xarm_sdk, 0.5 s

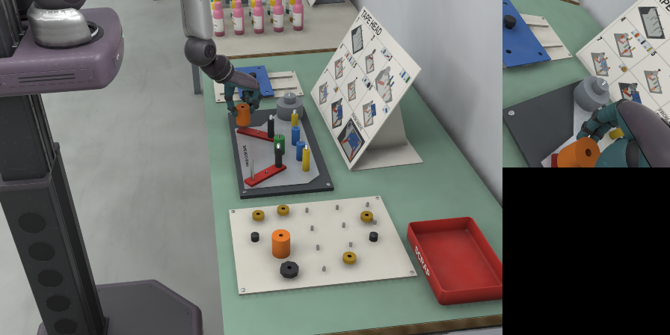R 425 188 79, 1 0 -100, 90 43 1, 30, tips 14 23 124, 24 68 125, 6 68 125, -10 43 56, -22 42 51. Base. Camera 330 -1174 845, 7 82 -57, 99 -11 -3
arm.set_servo_cartesian([425.2, 188.5, 79.1, 179.3, 0.2, 115.8])
arm.set_gripper_position(266)
arm.move_thumb(14.5, 22.9, 124.1)
arm.move_index(23.8, 67.7, 125.3)
arm.move_middle(6.1, 68.2, 125.4)
arm.move_ring(-10.1, 42.8, 56.1)
arm.move_little(-21.9, 41.8, 51.0)
base.move(0.0, 0.0, 0.0)

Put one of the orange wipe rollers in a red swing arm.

arm.set_servo_cartesian([424.9, 188.3, 57.2, 179.3, 0.2, 115.8])
arm.set_gripper_position(133)
arm.move_thumb(15.4, 33.6, 122.1)
arm.move_index(22.8, 63.2, 124.2)
arm.move_middle(6.5, 62.6, 123.5)
arm.move_ring(-10.2, 42.9, 55.8)
arm.move_little(-21.4, 41.6, 51.2)
base.move(-0.2, 0.0, 0.0)
